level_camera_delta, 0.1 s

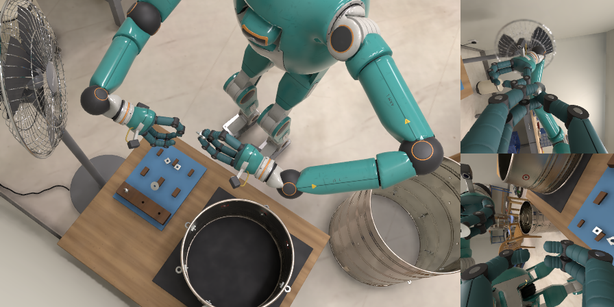R -93 1076 454, 82 54 -17, -56 83 -6, 19, tips 0 -19 129, 12 17 130, -12 17 130. L -16 985 420, -87 -8 49, 16 -98 14, 0, tips 0 6 144, 12 -7 146, -12 -1 145. Base. Camera 1253, 4 93 36, 100 -4 0

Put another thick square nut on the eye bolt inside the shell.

R493521498491484518502t500499500i500501500m500501500 L498497498505499496500t500491495i500508496m500506497 B500500500
